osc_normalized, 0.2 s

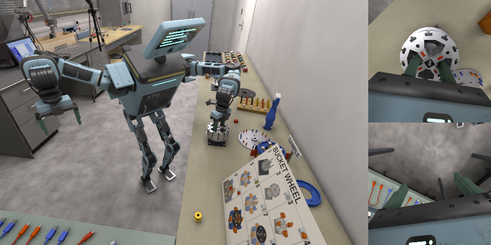R 274 -577 240, 0 0 -100, 0 100 0, 110. L 542 105 87, -1 0 -100, 3 100 0, 44. Base. Camera 1066 -606 708, -62 54 -57, 64 77 3

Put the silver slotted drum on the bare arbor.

[0.000, 0.000, 0.000, 0.000, 0.000, 0.000, -1.00, -0.008, 0.004, -0.061, 0.000, 0.000, 0.000, 0.37, 0.000, 0.000, 0.000]
